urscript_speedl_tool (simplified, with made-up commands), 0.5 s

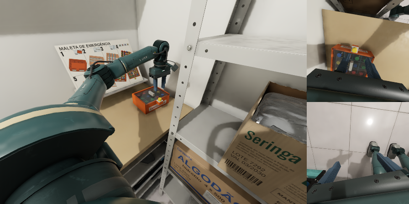R 114 842 -396, 0 100 -1, -89 0 46, 110. L 35 305 572, 0 100 1, -79 1 -62, 45. Base. Head 46 35. Camera 1320, 0 58 81, 100 0 0

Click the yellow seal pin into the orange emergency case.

right: speedl(in_tool([0.000, 0.000, 0.000, 0.00, 0.00, 0.00]), a=5)
right: rq_move(0)
left: speedl(in_tool([0.019, 0.032, -0.085, 0.00, 0.00, 0.00]), a=5)
left: rq_move(150)
set_base([0.000, 0.000, 0.000])
set_head([0.00, 0.00])
